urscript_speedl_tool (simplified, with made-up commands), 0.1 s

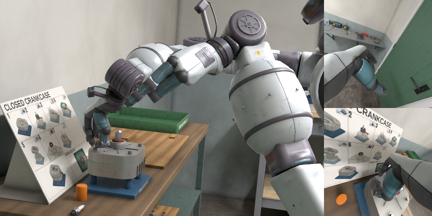R -172 392 1500, 0 100 0, -53 0 85, 10, tips 24 37 133, 26 80 135, 9 54 93. L -34 148 997, -78 61 14, 14 -4 99, 68, tips 21 2 153, 21 -118 155, 9 -54 93. Base. Camera 1380, 1 17 99, 100 -7 0

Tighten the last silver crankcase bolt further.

right: speedl(in_tool([0.000, 0.004, -0.001, 0.00, 0.00, -0.56]), a=5)
right: rq_move(234)
right: set_thumb([0.000, 0.000, 0.000])
right: set_index([0.000, 0.000, 0.000])
right: set_middle([0.000, 0.000, 0.000])
left: speedl(in_tool([0.000, 0.000, 0.000, 0.00, 0.00, 0.00]), a=5)
left: rq_move(110)
left: set_thumb([0.000, 0.000, 0.000])
left: set_index([0.000, 0.000, 0.000])
left: set_middle([0.000, 0.000, 0.000])
set_base([0.000, 0.000, 0.00])
